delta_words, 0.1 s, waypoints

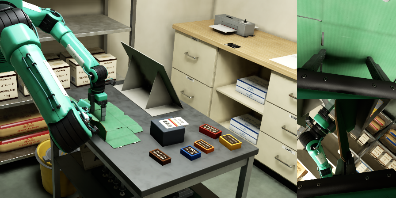R -258 779 1554, -21 26 94, -51 79 -33, 2. L -193 908 1765, 0 100 0, 56 0 -83, 100. Base. Camera 1763, 3 42 91, 100 -6 0

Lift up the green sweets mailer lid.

R right 56 up 18 away 38 tipnear 12 tipleft 19 close 2 L left 3 down 14 tipaway 0 open 1 B500500500
